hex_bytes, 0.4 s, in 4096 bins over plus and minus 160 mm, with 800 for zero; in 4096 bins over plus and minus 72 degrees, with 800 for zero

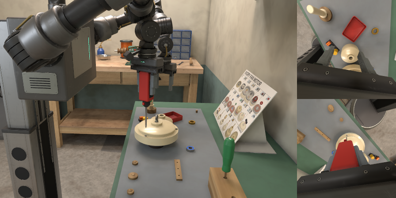R -3 264 887, 0 100 -1, -83 0 56, 42. L 80 341 1206, 0 100 0, 84 0 -54, 66. Base. Camera 539, 1 32 95, 100 -2 0

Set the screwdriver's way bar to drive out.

8028098C8800800800BB180080080080080080066A800800800
